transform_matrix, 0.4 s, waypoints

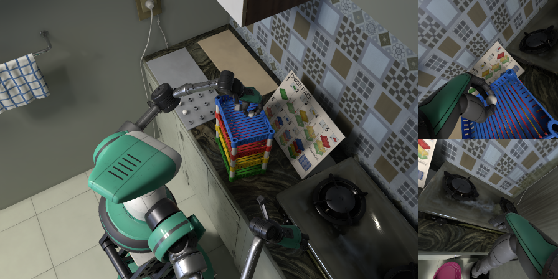R 341 -428 1143, 1 1 -100, 86 -51 0, 96, tips 15 -12 123, 21 106 124, 4 106 125, -13 107 122, -28 104 102. L 549 19 1236, 0 2 -100, -92 40 1, 16, tips 16 -33 124, 24 -66 125, 6 -63 124, -10 -42 56, -22 -42 51. Base. Camera -108 -619 2438, 31 44 -84, 80 -60 -1
right matrix: 0.509 0.861 0.005 0.341 0.861 -0.509 0.006 -0.428 0.008 0.001 -1.000 1.143; gripper: 0.096; thumb: 0.015 -0.012 0.123; index: 0.021 0.106 0.124; middle: 0.004 0.106 0.125; ring: -0.013 0.107 0.122; little: -0.028 0.104 0.102
left matrix: -0.396 -0.918 0.001 0.549 -0.918 0.396 0.018 0.019 -0.017 0.006 -1.000 1.236; gripper: 0.016; thumb: 0.016 -0.033 0.124; index: 0.024 -0.066 0.125; middle: 0.006 -0.063 0.124; ring: -0.010 -0.042 0.056; little: -0.022 -0.042 0.051
base: 0.000 0.000 0.000

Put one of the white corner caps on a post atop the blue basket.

right matrix: 0.509 0.861 0.005 0.341 0.861 -0.509 0.007 -0.429 0.009 0.001 -1.000 1.143
left matrix: -0.516 -0.856 0.013 0.571 -0.856 0.516 0.014 -0.067 -0.018 -0.004 -1.000 1.237; gripper: 0.001; thumb: 0.018 -0.052 0.117; index: 0.022 -0.055 0.122; middle: 0.006 -0.055 0.121; ring: -0.010 -0.042 0.057; little: -0.021 -0.041 0.052
